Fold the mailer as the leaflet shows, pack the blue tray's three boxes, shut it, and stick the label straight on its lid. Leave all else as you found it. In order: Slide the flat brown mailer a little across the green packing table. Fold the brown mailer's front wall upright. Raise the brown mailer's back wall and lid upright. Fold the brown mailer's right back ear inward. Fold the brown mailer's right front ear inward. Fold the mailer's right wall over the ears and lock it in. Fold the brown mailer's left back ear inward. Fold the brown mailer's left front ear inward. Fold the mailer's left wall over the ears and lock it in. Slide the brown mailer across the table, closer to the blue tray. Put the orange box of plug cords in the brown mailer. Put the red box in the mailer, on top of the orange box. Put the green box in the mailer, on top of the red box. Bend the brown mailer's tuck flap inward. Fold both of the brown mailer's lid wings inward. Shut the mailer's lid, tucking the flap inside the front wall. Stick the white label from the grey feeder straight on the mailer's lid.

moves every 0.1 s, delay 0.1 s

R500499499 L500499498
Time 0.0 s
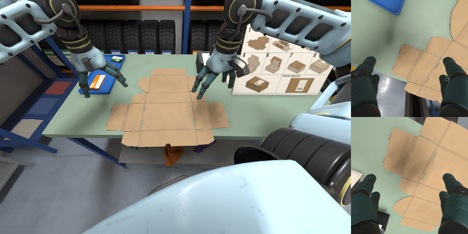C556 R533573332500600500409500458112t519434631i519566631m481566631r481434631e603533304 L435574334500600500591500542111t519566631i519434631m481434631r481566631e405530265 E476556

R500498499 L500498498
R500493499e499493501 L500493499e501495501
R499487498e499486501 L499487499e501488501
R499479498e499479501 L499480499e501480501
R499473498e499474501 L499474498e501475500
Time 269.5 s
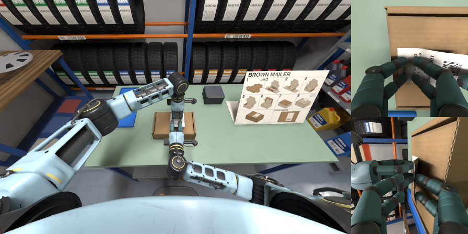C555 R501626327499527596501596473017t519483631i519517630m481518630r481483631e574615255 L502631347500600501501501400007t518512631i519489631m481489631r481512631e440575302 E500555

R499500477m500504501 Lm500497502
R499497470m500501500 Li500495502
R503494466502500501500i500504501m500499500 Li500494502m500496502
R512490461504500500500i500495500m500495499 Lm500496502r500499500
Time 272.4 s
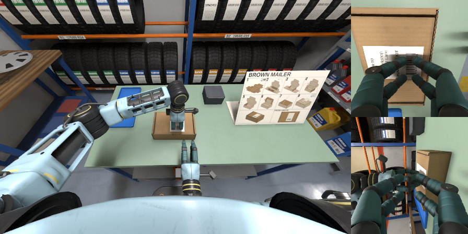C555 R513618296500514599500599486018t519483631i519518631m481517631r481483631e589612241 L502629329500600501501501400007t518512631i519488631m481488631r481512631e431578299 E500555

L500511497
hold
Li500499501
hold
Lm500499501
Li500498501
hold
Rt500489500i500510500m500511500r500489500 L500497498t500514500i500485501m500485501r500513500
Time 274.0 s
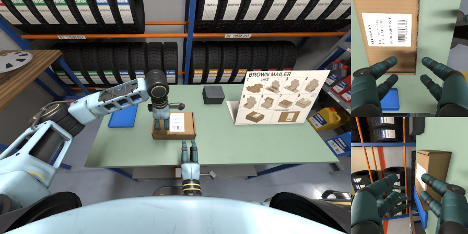C555 R513617296500514599500599486039t519472631i519528631m481528631r481472631e590612241 L483613323501600501501501400041t518529631i519471631m481471631r481529631e415573296 E500555

L429475481e440477464
L432476481e447481460
L437478483e453482458
L451483486
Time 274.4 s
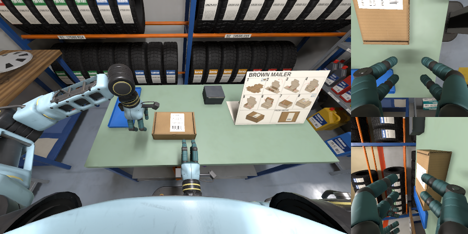C555 R513618296500514599500599486039t519472631i519528631m481528631r481472631e590612241 L461606317501600501501501400040t518528631i519471631m481472631r481529631e395565285 E500555

L470490491
hold
L496498498
hold
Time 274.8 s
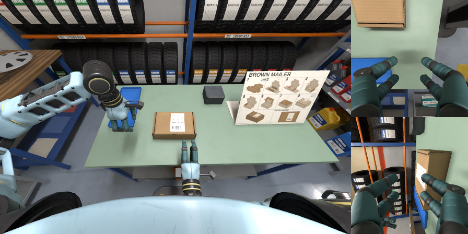C555 R513617296500514599500599486039t519472631i519528631m481528631r481472631e590612241 L451602314501600500501500400040t518528631i519471631m481472631r481529631e386562276 E500555

hold
hold
hold
hold
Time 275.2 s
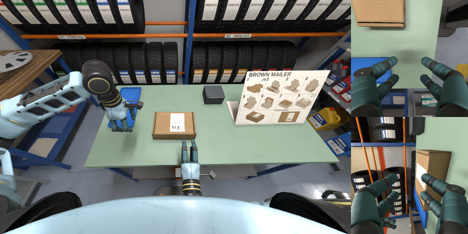C555 R513617296500514599500599486039t519472631i519528631m481528631r481472631e590612241 L450602314500600500501500400040t518528631i519471631m481472631r481529631e386561276 E500555

hold
hold
hold
hold
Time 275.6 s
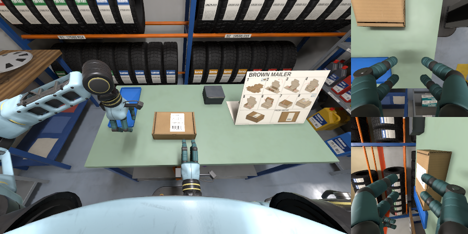C555 R513617296500514599500599486039t519472631i519528631m481528631r481472631e590612241 L450602314500600500501500400040t518528631i519471631m481472631r481529631e386561276 E500555

done
